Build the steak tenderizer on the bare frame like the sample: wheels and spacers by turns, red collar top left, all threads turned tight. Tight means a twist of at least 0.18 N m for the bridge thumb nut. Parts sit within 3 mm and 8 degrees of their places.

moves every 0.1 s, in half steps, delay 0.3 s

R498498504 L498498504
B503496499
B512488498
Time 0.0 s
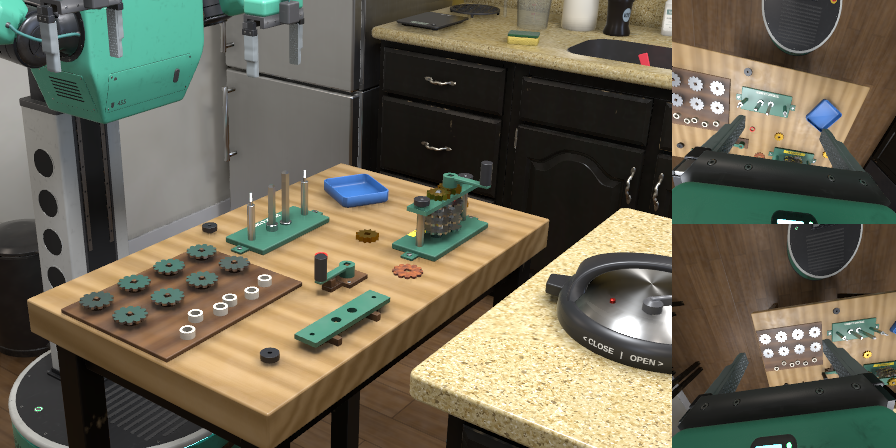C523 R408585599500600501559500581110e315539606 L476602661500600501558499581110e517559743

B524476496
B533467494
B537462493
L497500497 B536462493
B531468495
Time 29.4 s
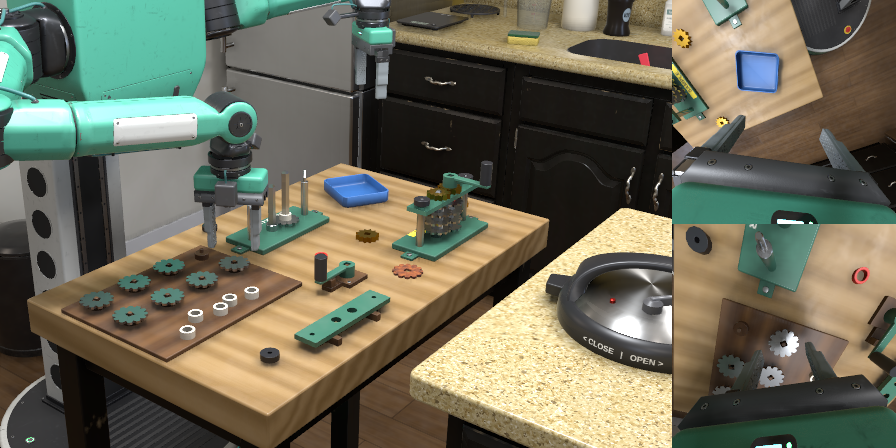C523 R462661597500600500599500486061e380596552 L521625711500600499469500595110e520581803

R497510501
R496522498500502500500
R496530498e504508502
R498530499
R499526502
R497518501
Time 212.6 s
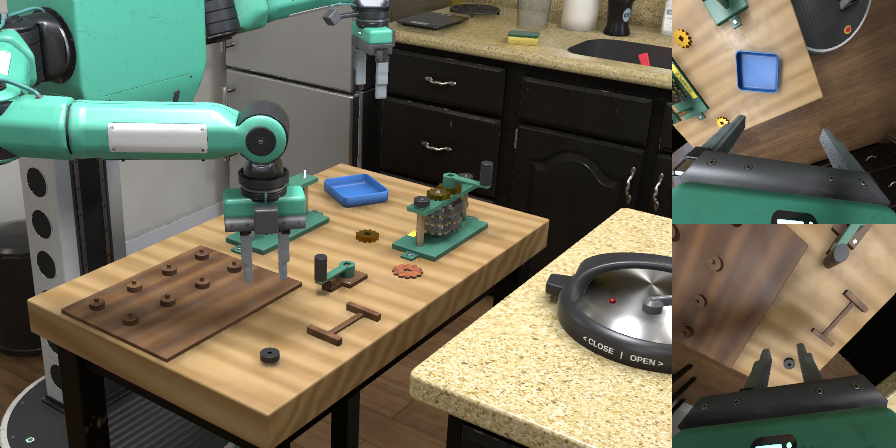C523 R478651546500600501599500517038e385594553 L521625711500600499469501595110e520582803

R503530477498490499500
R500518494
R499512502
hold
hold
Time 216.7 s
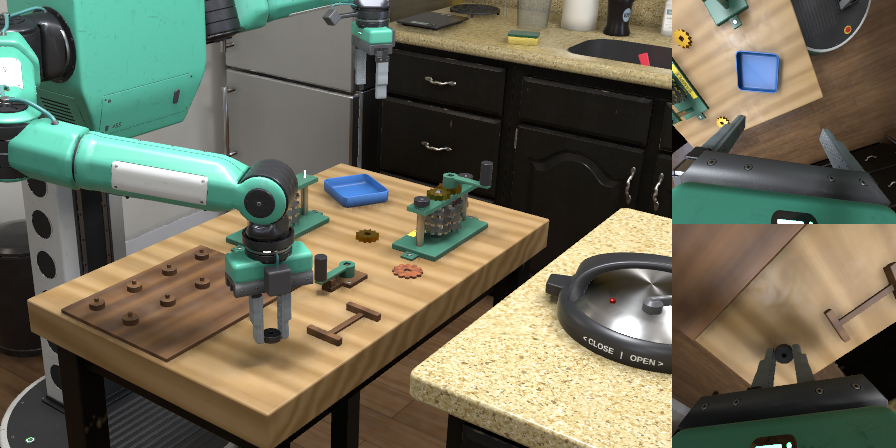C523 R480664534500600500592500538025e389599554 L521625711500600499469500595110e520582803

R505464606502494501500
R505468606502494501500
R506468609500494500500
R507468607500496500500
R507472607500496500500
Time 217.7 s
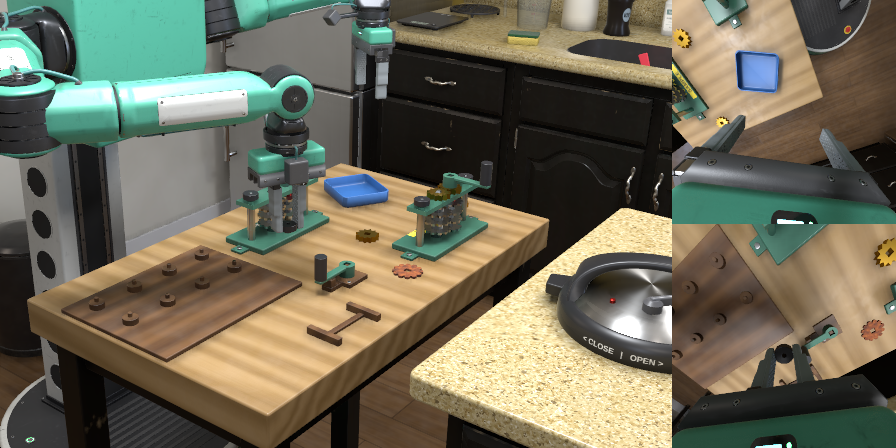C523 R484646588500600500588500547025e397592557 L521625711500600499469500595110e520582803

R503486610502494501500
R506480609500494500500
R506484609500494500500
R505486606
R504490608501494498500
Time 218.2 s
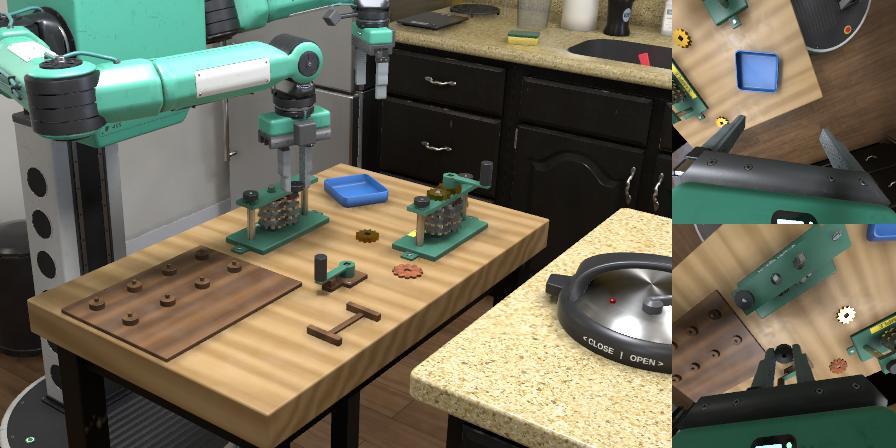C523 R487641617500600500586500552025e410587563 L521625711500600499469500595110e520582803

R506496604501494498500
R505506587502496501500
R503514564502498501500
R500518535
R497518512501498498500
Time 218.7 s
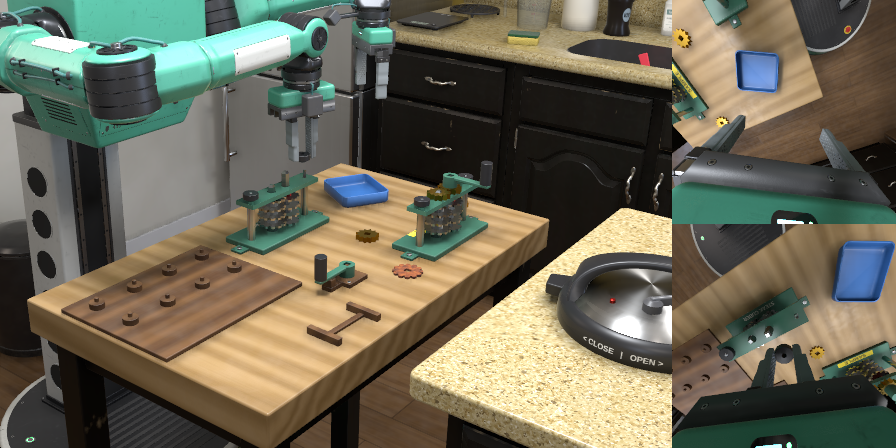C523 R489638645500600500583500556025e427585576 L521625711500600499469500595110e520582803

R496514500
R496508498
R498502499
hold
hold
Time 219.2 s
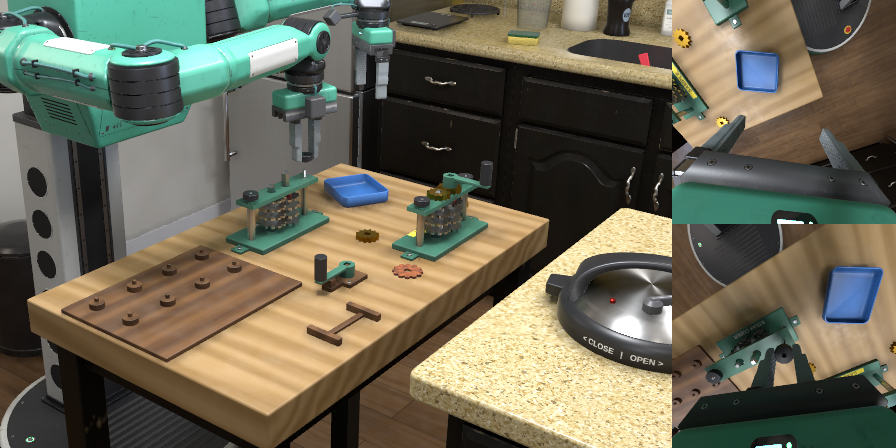C523 R490643654500600500582500557025e433588581 L521625711500600499469500595110e520582803

hold
hold
hold
R496498498
hold
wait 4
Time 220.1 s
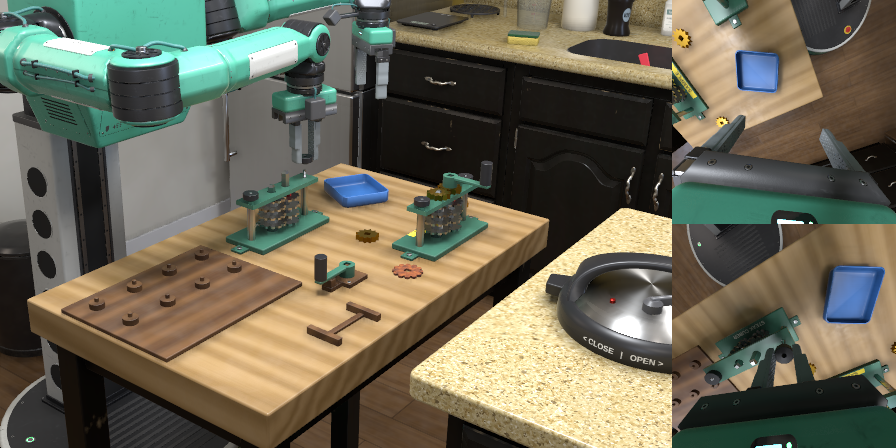C523 R490643654500600500582500557025e432588581 L521625711500600499469501595110e520582803

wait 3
R496506500
R495514502
R495516502
R497512501
R497510501
R497508501
hold
hold
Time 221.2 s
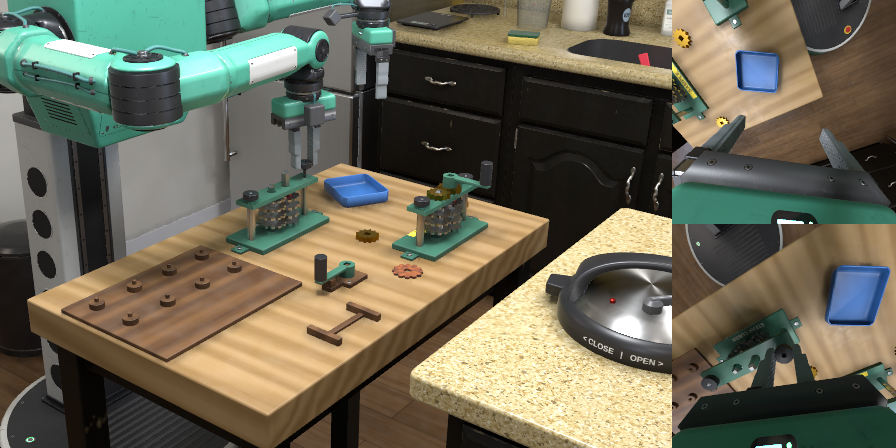C523 R489646654500600500582500557025e433590581 L521625711500600499469501595110e520582803

hold
R496504498
R496510498
R498512499
R498510499500506500500
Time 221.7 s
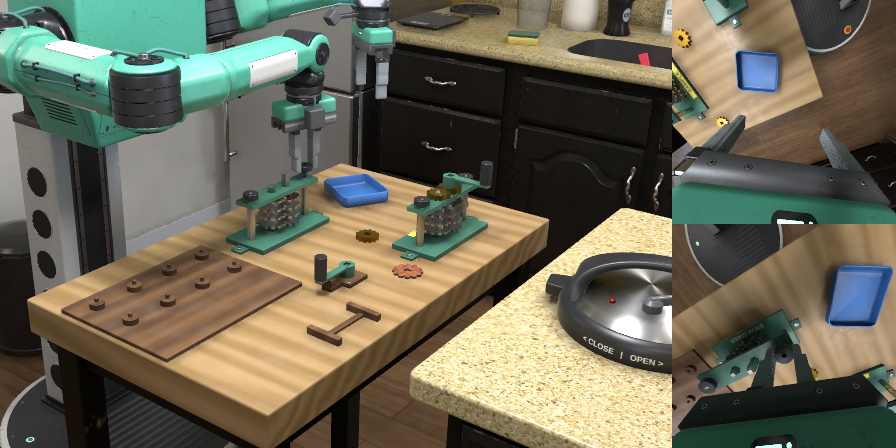C523 R489648655500600500582500557025e433591581 L521625711500600499469501595110e520582803

R496506498497528501500
R497504497500556500500
R496504498500584500500
R496504498499604502500
R496504498502610501500e500496500
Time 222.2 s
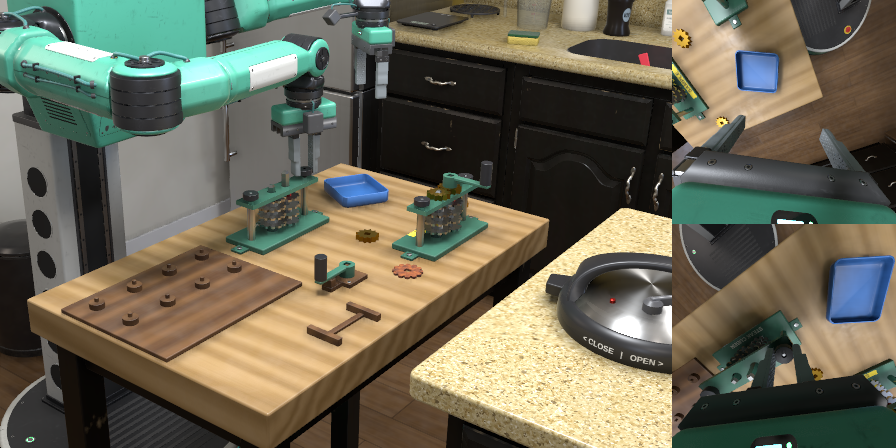C523 R489650655500600500589500546025e433592581 L521625711500600499469501595110e520582803

R496504498502612501500
R496504498502612501500
R496504498502614501500
R496504498502612501500
R496504498501612503500
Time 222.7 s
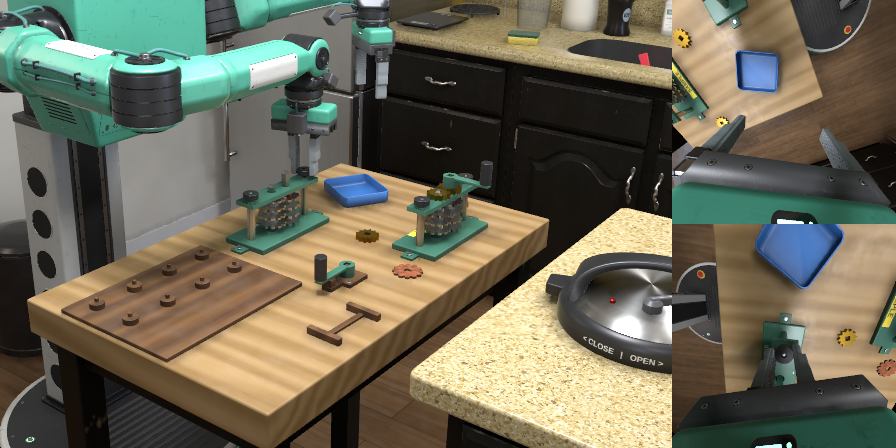C523 R490650655500600500590500456025e433591581 L521625711500600499469501595110e520582803

R496504498501614503500
R496504498502612501500
R496502498502612501500
R496502500502612501500
R496502500502614501500
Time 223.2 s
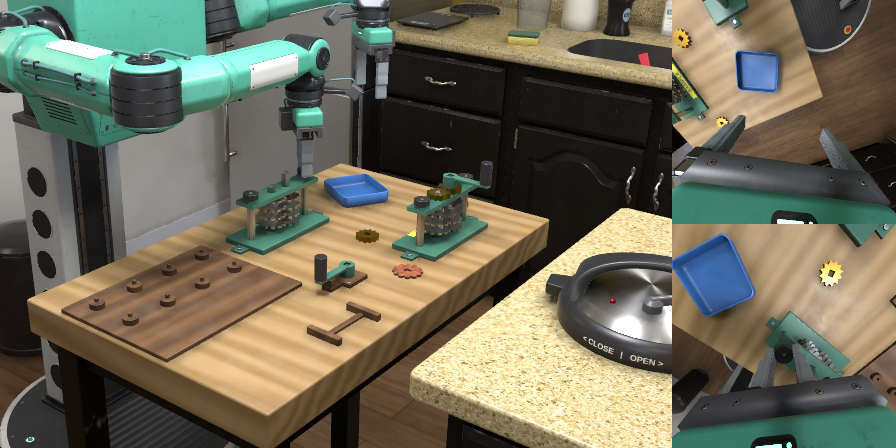C523 R490650655500600500510500401025e433591581 L521625711500600499469501595110e520582803

R496502500502614501500
R496502500502614501500e500498500
R497502501503612499500
R497502501503612499500
R497502501503610499500
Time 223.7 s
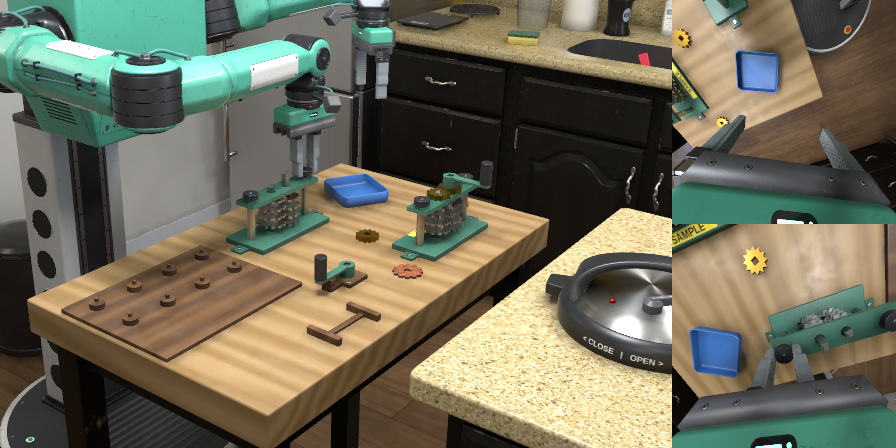C523 R490650654500600499421499439025e433591581 L521625711500600499469501595110e520582803

R497502501503596499500
R498502499502576501500
R498502499500544500500
R498502499500518500500
hold
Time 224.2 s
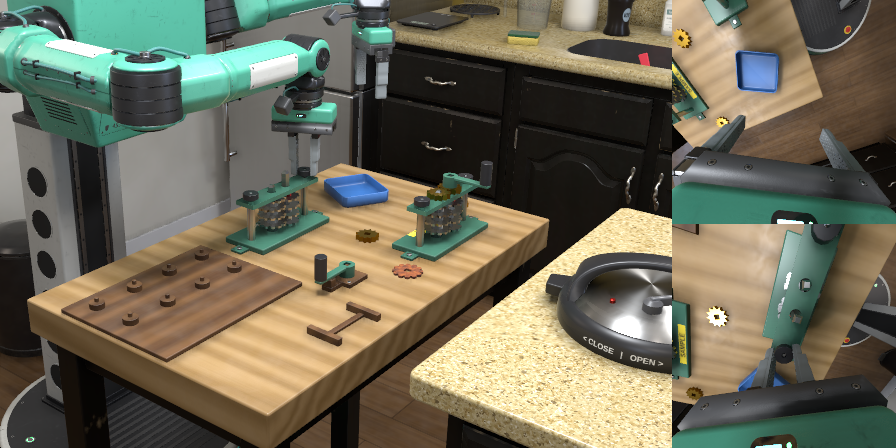C523 R489650654500600500403500526025e433590581 L521625711500600499469501595110e520582803

hold
R498502499501500498514
hold
R497502501500500500500
hold
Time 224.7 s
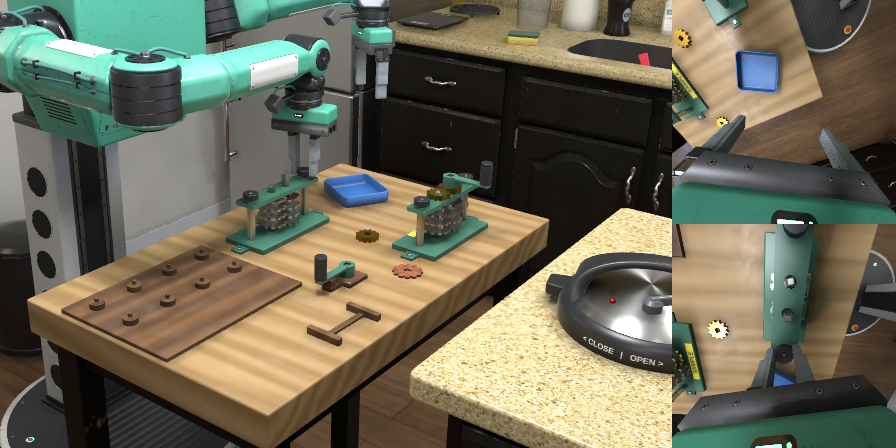C523 R489650654500600500408500539025e433590581 L521625711500600499469501595110e520582803

R496498500500496500500
R496498500500470500500
R498498499500442500500
R498498499500414500500
R498498499500396500500
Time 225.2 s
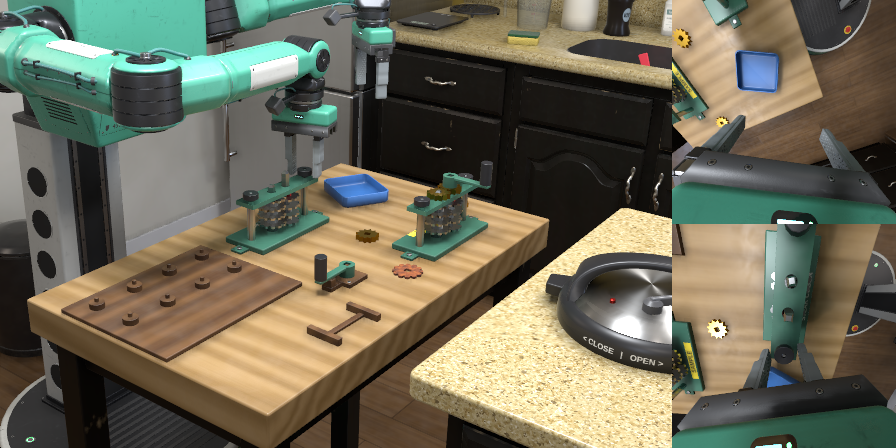C523 R489650654500600500407500536039e433590581 L521625711500600499469501595110e520582803

R496498500499388497500
R496498500499386497500
R498498499498386499500
R498498499500384500500
R497498501500386500500
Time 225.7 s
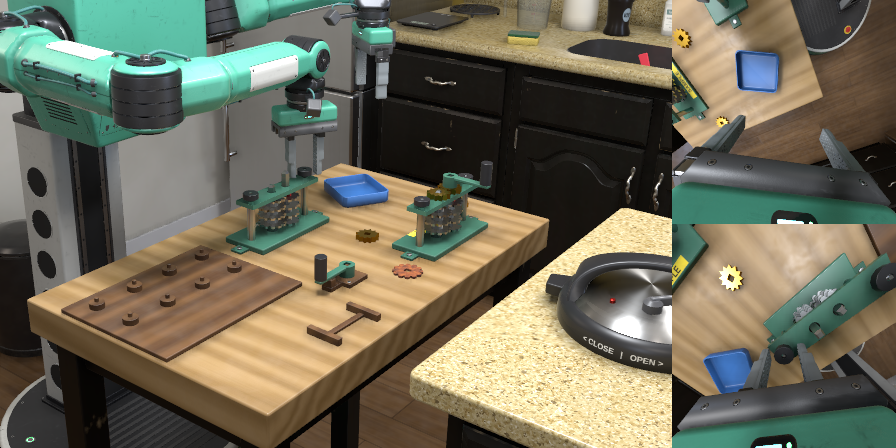C523 R489650655500600500412500453039e433591581 L521625711500600499469501595110e520582803

R496498500500386500500
R498498499498386499500
R498498499499386497500
R497498501501388498500
R496498500500386500500
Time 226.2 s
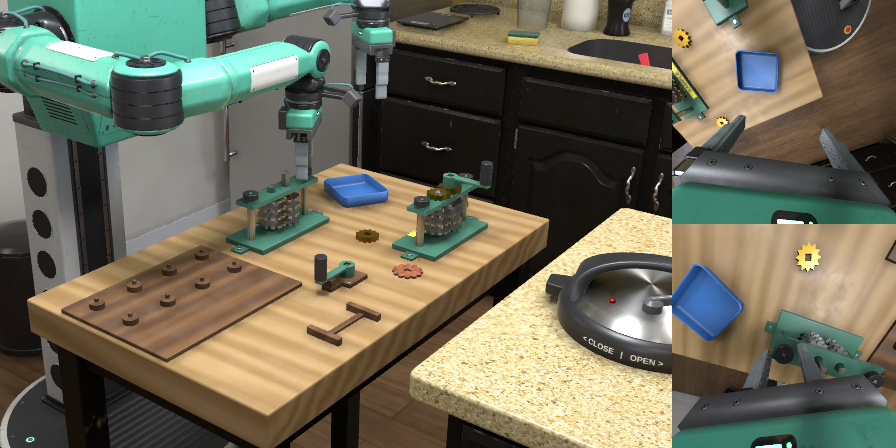C523 R489650655499600500496500400039e433592581 L521625711500600499469501595110e520582803

R496498498498386499500
R498498499498386499500
R498498499500386500500
R498500499500386500500
R496500498500388500500
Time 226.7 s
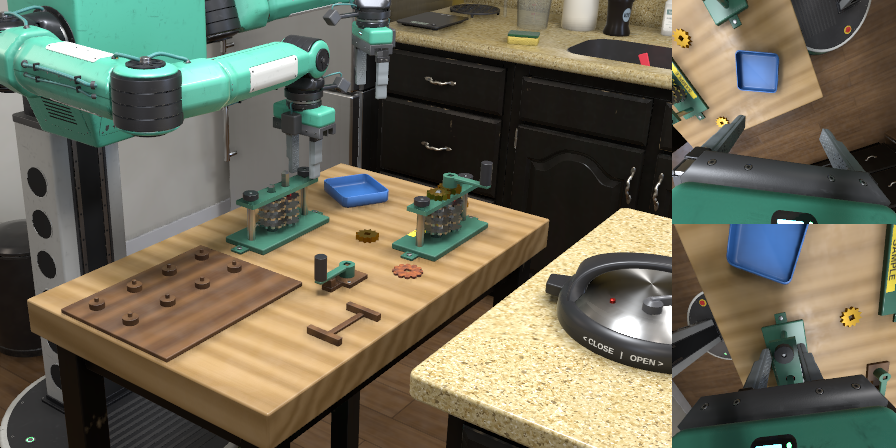C523 R489650654500600500584500445039e433592581 L521625711500600499469501595110e520582803

R496498500498386499500e500492500
R497498501498386499500
R497498501500384500500
R498498499500384500500
R498498499498386499500
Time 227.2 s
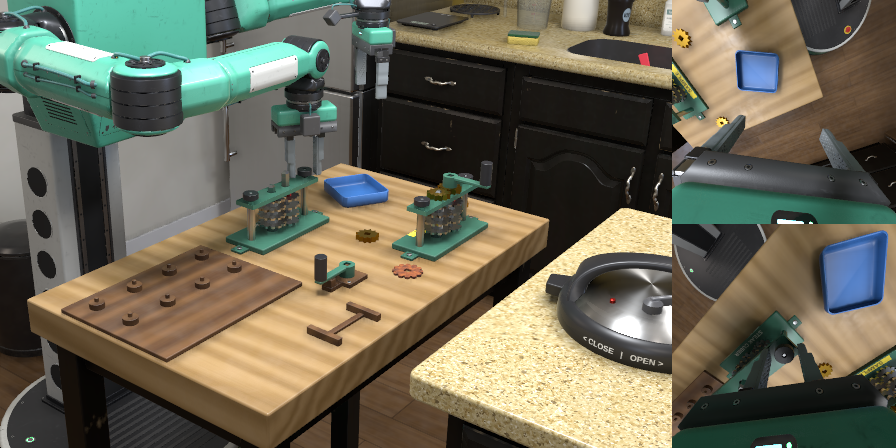C523 R489650654500600500590500544039e433592581 L521625711500600499469500595110e520582803

R496498498498388499500
R496498500500390500500
R497498501500402500500
R498498499500424500500
R498498499500456500500
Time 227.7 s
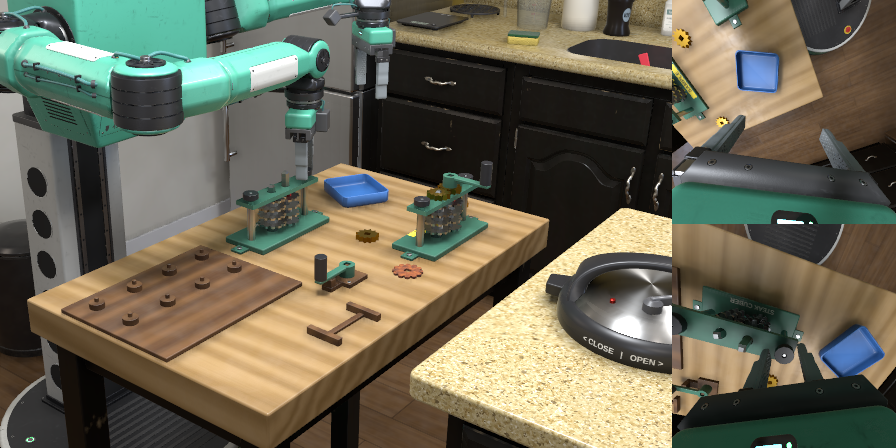C523 R489650654500600500508500600039e433592581 L521625711500600499469501595110e520582803

hold
hold
R496498500498500499481
hold
hold
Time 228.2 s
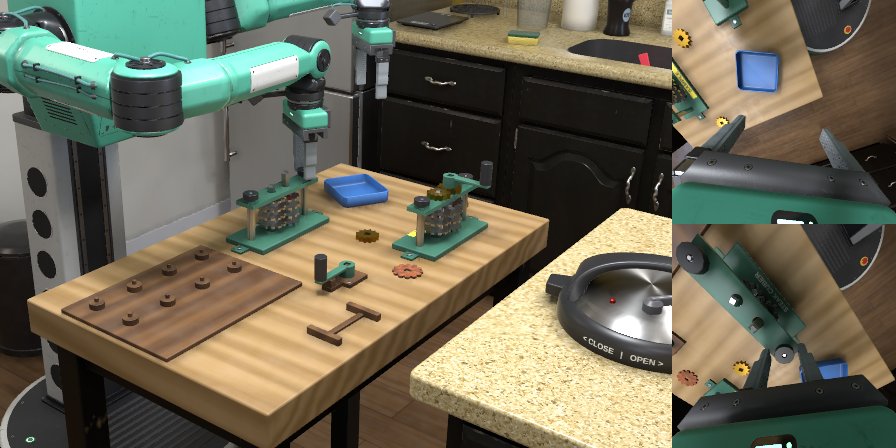C523 R490650654499600500462500593039e433592581 L521625711500600499469501595110e520582803

R498498499
R498498499501506498500
R498498499501530498493
R498498499500558500504
R498498499502586501500
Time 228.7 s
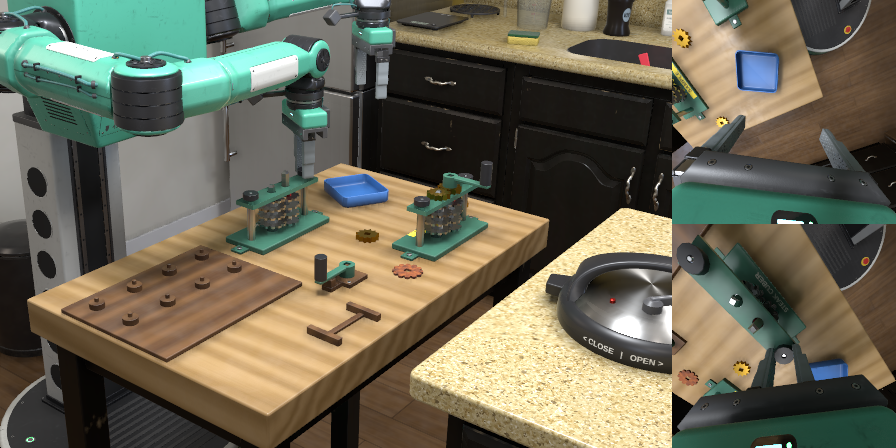C523 R489650655500600500462500593025e433592581 L521625711500600499469501595110e520582803

R498498499503604499500
R498498499502614501500
R498498499502616501500
R498498499503614499500
R498498499501612498500e500498500
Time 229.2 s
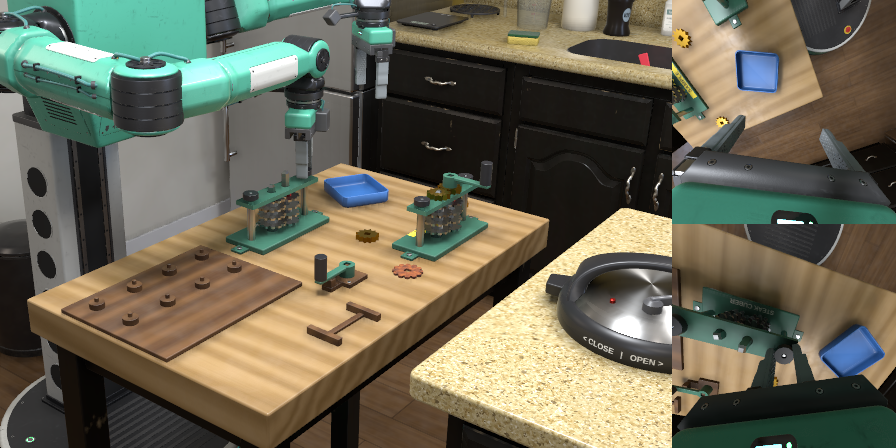C523 R489650655500600500529500596025e433592581 L521625711500600499469501595110e520582803

R498498499501614498500
R498498499501614498500
R498498499501614498500
R496498498503614499500e497496497
R496498498503616499500
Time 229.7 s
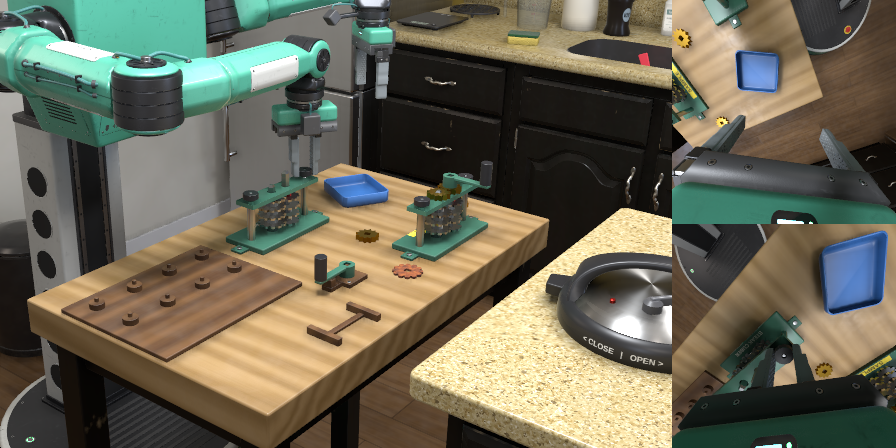C523 R489650655500600500597501523025e433592581 L521625711500600499469501595110e520582803

R496498498500614500500
R496498498500612500500
R496498498500614500500
R496498498500614500500
R496498498502614501500
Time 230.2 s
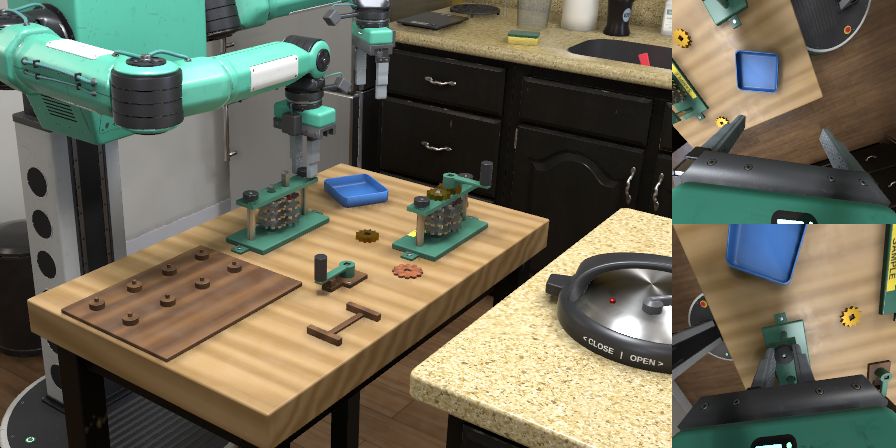C523 R489650655500600500570500428025e433591581 L521625711500600499469500595110e520581803

R496498498502616501500e501498503
R496498498502616501500
R496498498502614501500
R496498498502614501500
R496498500503614499500
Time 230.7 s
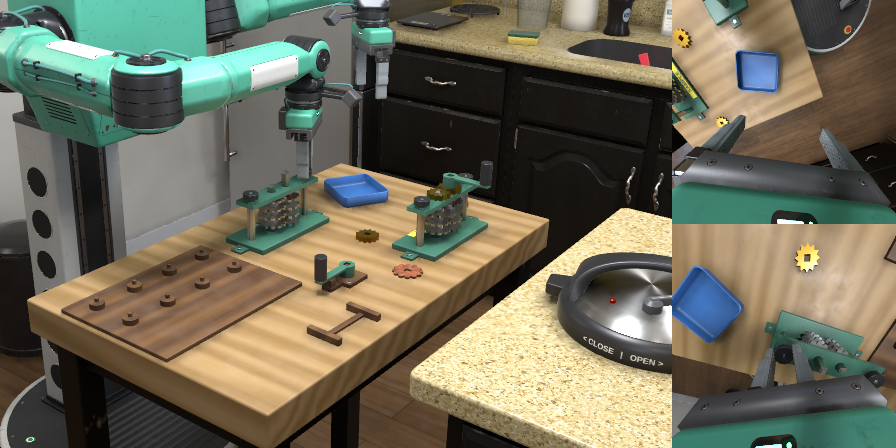C523 R490650655500600500474500404025e433591581 L521625711500600499469501595110e520582803

R496498500503614499500
R497498501502616501500
R497498501502612501500
R497498501500598500500
R498498499500576500500
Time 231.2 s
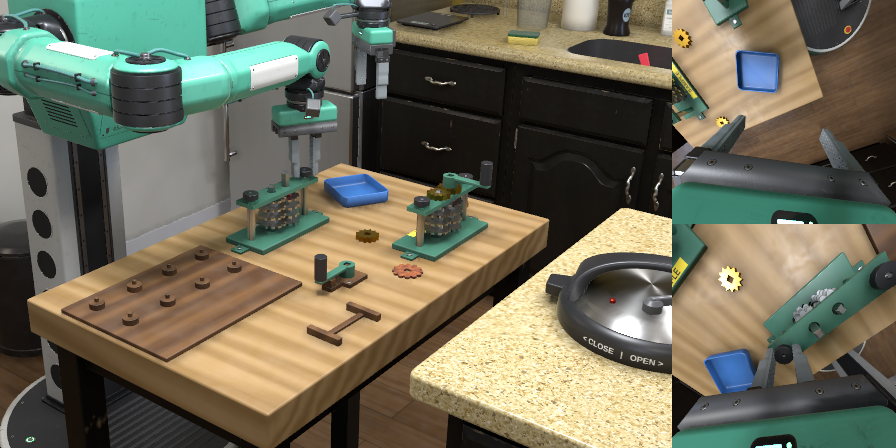C523 R489650654500600500404500473025e433591581 L521625711500600499469501595110e520583803

R498498499500544500500
hold
hold
hold
R498498499500500500514
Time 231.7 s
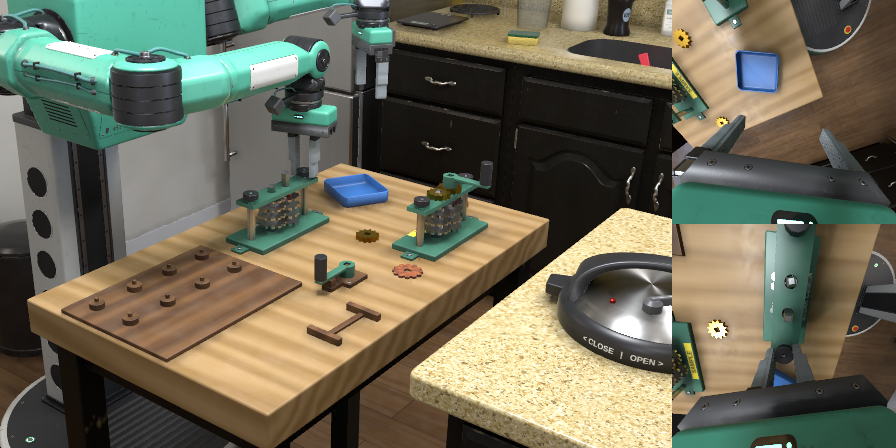C523 R489650654500600500408500539025e433590581 L521625711500600499469501595110e520583803

hold
hold
R496498500
R496498500500484500500
R496498500501456498500
R497498501500426500500
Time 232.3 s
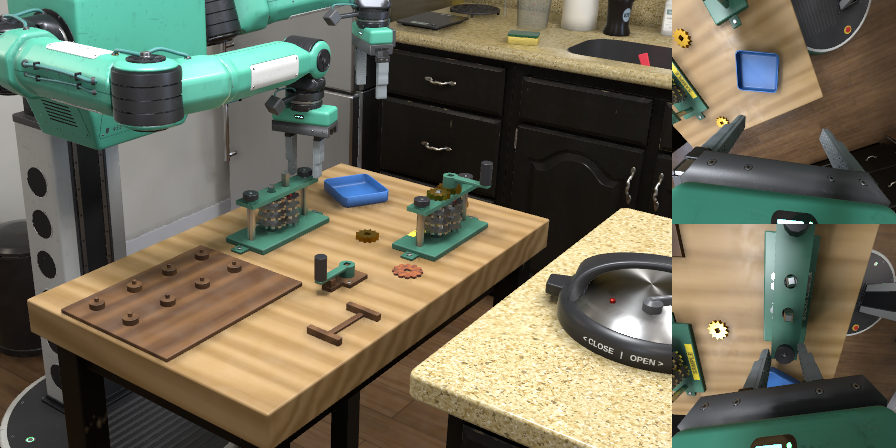C523 R490650654500600500408500539039e433590581 L521625711500600499469501595110e520583803

R498498499500404500500
R498498499500392500500
R496498498498388499500
R496498500498384499500
R497498501500386500500
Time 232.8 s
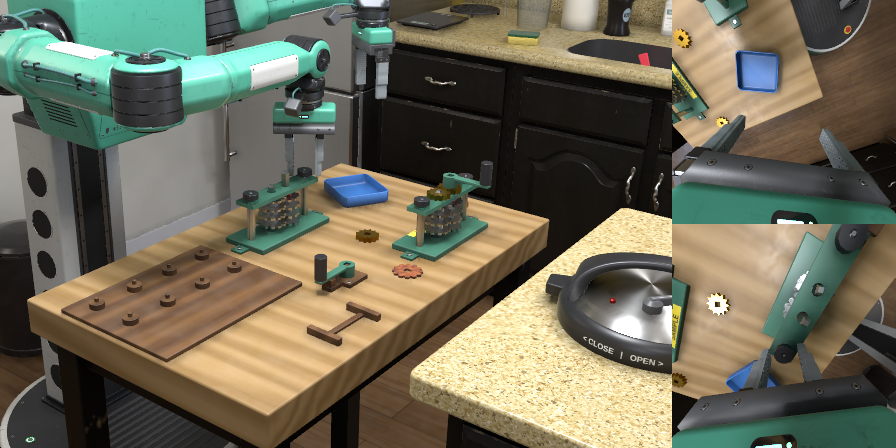C523 R490650655500600500400500492039e433591581 L521625711500600499469501595110e520583803

R498498499500386500500
R498498499501386498500
R498498499501384498500
R497498501498386499500
R496498498498388499500
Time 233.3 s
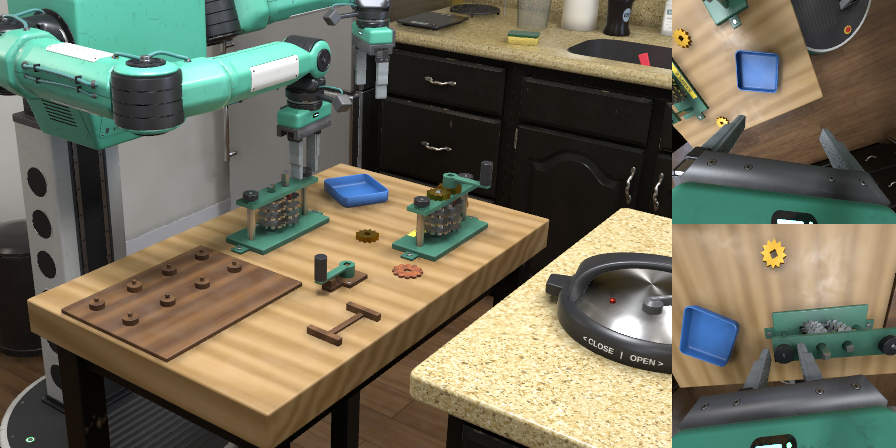C523 R489650655499600500455499411039e433592581 L521625711500600499469501595110e520583803

R496498500500386500500
R498498499500386500500
R498498499501386498500
R498500499501386498500
R496500500498386499500
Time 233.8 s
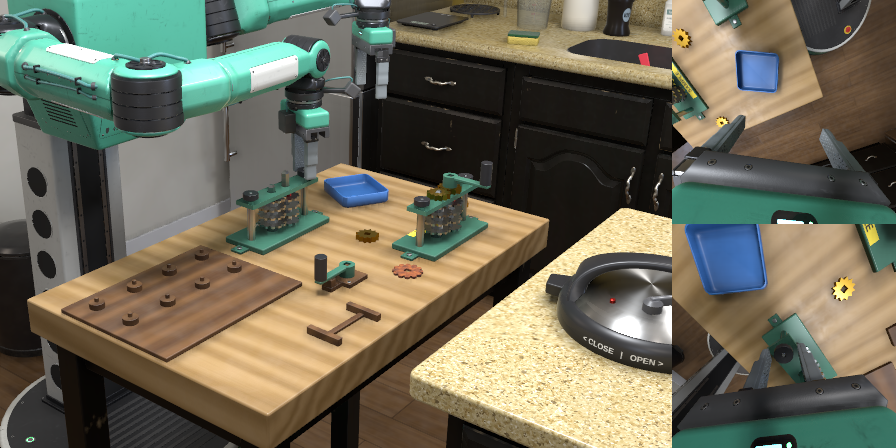C523 R489650655500600500555500416039e433592581 L521625711500600499469501595110e520583803

R496498500498386499500
R497498501500384500500
R498498499500384500500
R498498499498388499500
R496498498498386499500
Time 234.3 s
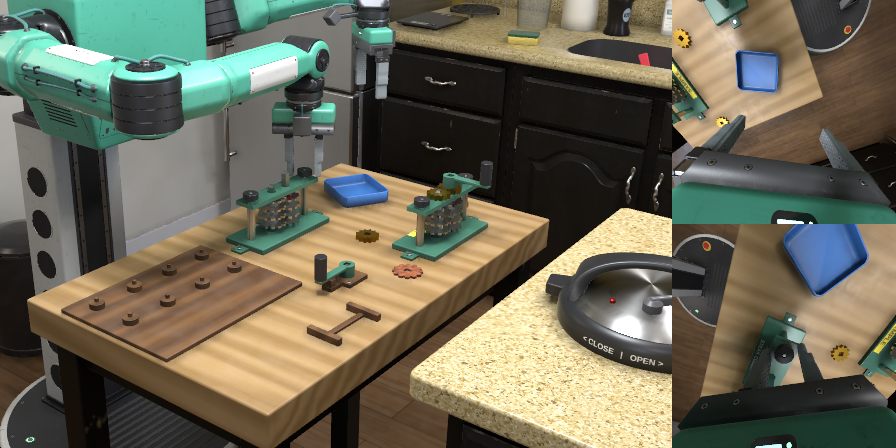C523 R489650655500600500600500504039e433593581 L521625711500600499469501595110e520583803

R496498500500386500500
R496498498500386500500e500498500
R498498499498386499500
R498498499498396499500
R497500501500412500500
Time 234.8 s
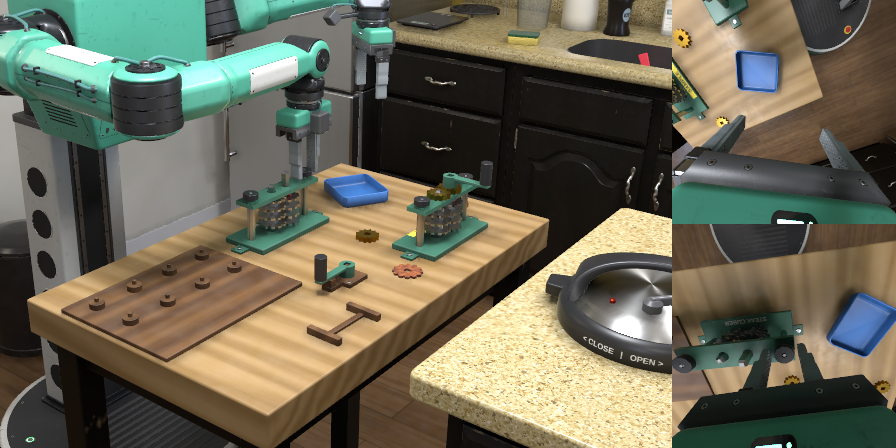C523 R489650655500600500547500588039e433593581 L521625711500600499469501595110e520583803

R497498501500438500500
R496498498500470500500
hold
hold
R497498501500502500481
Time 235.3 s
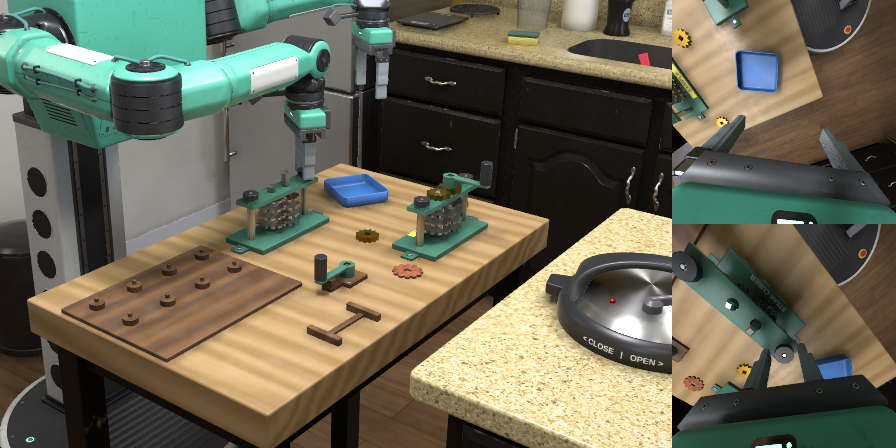C523 R489650655500600500466500594039e433593581 L521625711500600499469500595110e520583803

hold
hold
hold
R498498499501514498500
R498498499500542500493
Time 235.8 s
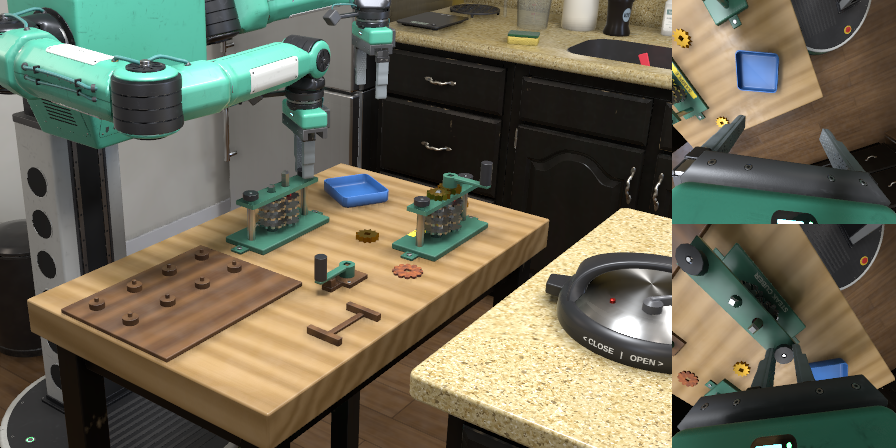C523 R489650655499600500463500593025e433593581 L521625711500600499469501595110e520583803

R498498499500574500504
R498498499500596500500
R498498499500610500500
R498498499500614500500
R498498499500616500500
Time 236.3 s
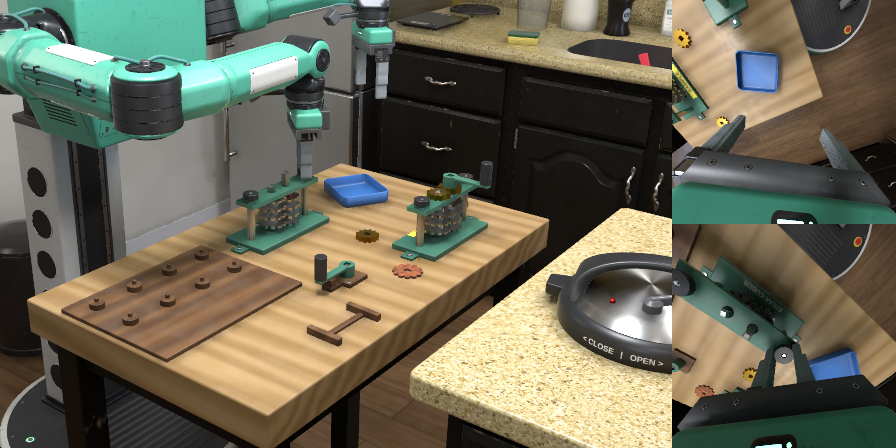C523 R489650655500600500490500600025e433593581 L521625711500600499469501595110e520583803

R498498499502616501500e500496500
R498498499502614501500
R498498499500612500500
R498498499500614500500
R498498499501614498500
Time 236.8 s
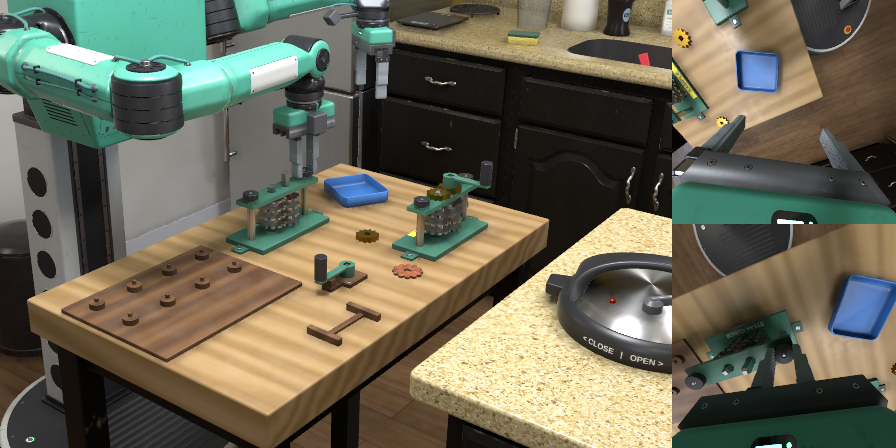C523 R489650655500600500580500560025e433593581 L521625711500600499469501595110e520582803

R496498498501614498500
R496498498503614499500
R496498498503614499500e500496500 Le500500500
R496498498502614501500
R496498498500616500500
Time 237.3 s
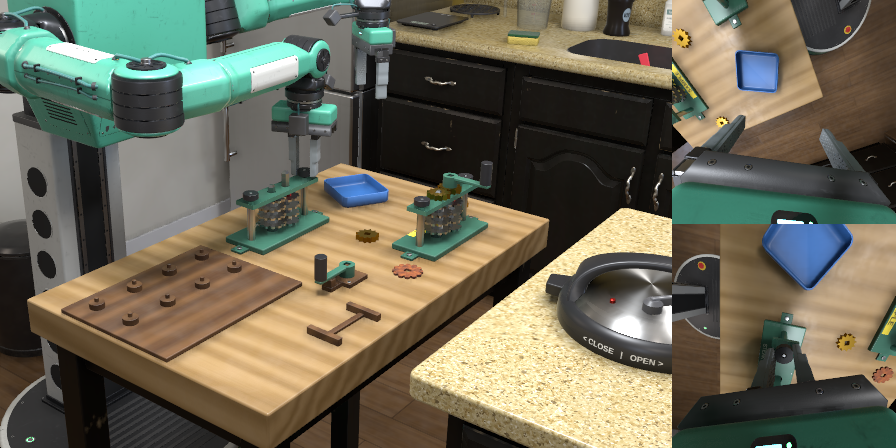C523 R489650655500600500593500463025e433593581 L521625711500600499469501595110e520582803

R496498498502614501500
R496498498502616501500
R496498498502614501500
R496498498502614501500
R496498498502616501500
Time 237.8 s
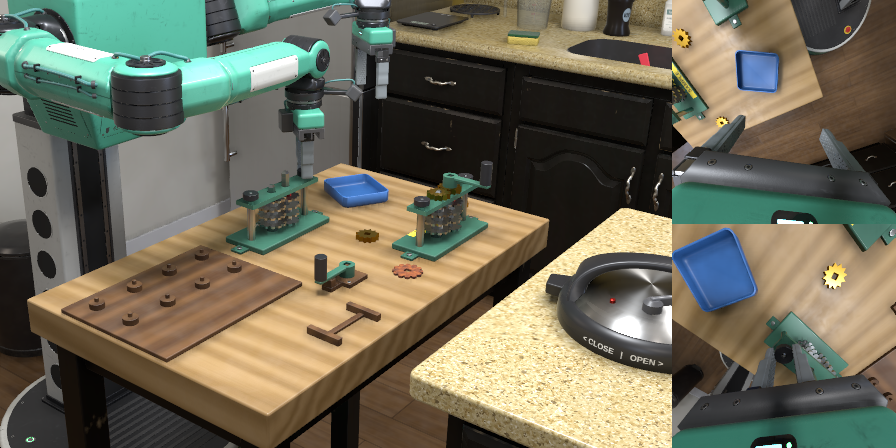C523 R490650655500600500515500401025e433592581 L521625711500600499469501595110e520582803

R496498498502614501500
R496498498502614501500
R497498501500614500500
R497498501500614500500e503494503
R497498501503606499500
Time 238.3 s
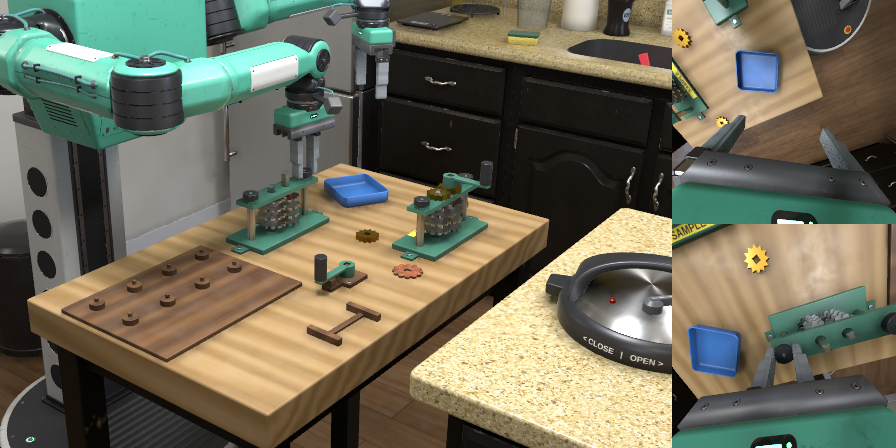C523 R489650655500600500423500437025e433592581 L521625711500600499469501595110e520582803

R498498499503590499500
R498498499500560500500
R498498499500528500500
hold
hold
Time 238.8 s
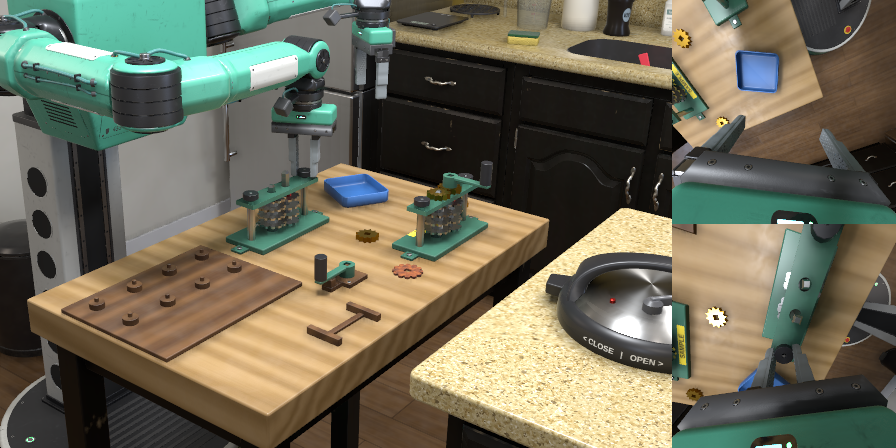C523 R489650654500600500404500527025e433591581 L521625711500600499469501595110e520583803

R498498499500500500514
hold
hold
R496498500
R496498500500494500500
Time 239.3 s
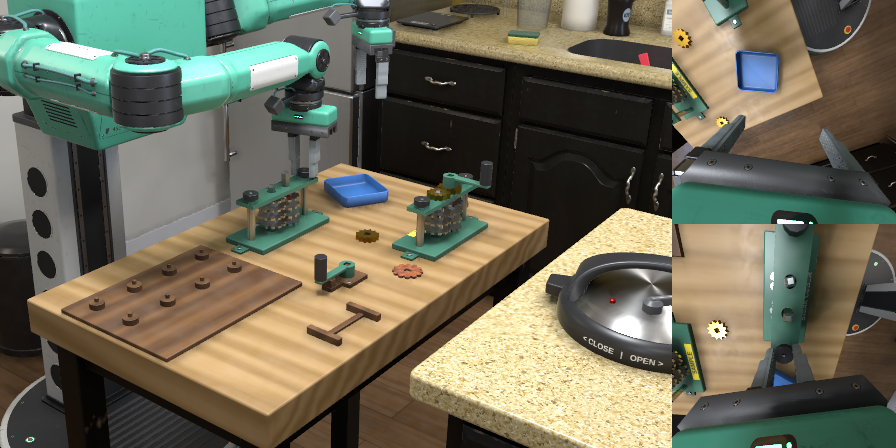C523 R489650654500600500408500539027e433591581 L521625711500600499469501595110e520583803

R496498500500470500500
R497498501500442500500
R498498499501414498500
R498498499501396498500
R496498498498388499500
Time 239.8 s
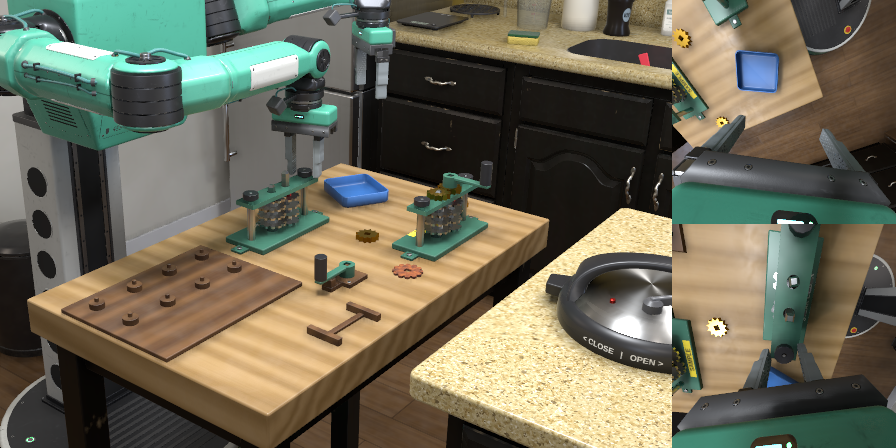C523 R489650655500600500405500531039e433591581 L521625711500600499469501595110e520583803

R496498500498388499500
R497498501498386499500
R498498499500386500500
R498498499500386500500
R498498499500386500500
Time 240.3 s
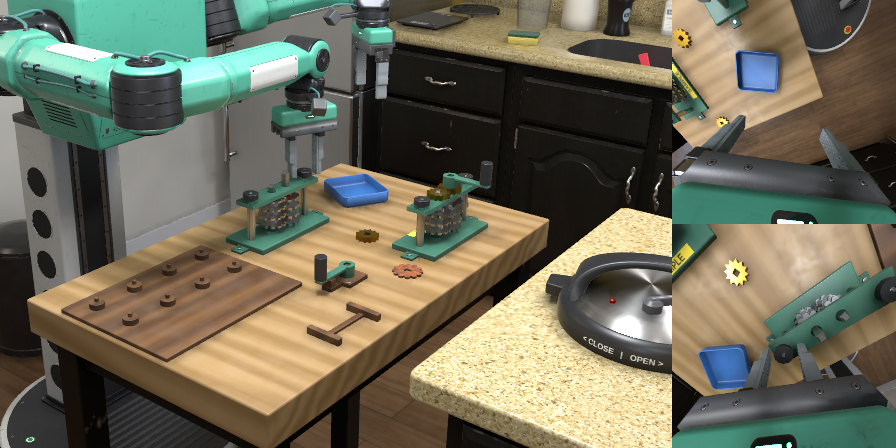C523 R489650655500600500417500444039e433592581 L521625711500600499469501595110e520583803

R497498501499386497500
R497498501501386498500
R496498498500384500500e500498500
R496498498498386499500
R498498499498388499500
